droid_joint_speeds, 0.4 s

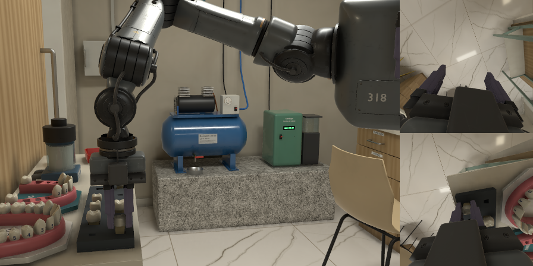R joints -36 118 14 106 -59 14 88, 415 -483 47, 1 0 -100, 57 -82 0, 21. L joints 158 13 -114 118 -48 55 -158, 321 12 320, 0 0 -100, 0 -100 0, 94. Torso joints 546. Base. Camera 1015 -56 333, -90 -40 -17, -41 91 0

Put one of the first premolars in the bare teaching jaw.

[0.37, -0.01, -0.07, -0.02, -0.29, 0.17, 0.01, 0.88, 0.00, 0.00, 0.00, 0.00, 0.00, 0.00, 0.00, 0.00, 0.000, 0.000, 0.000, 0.000]
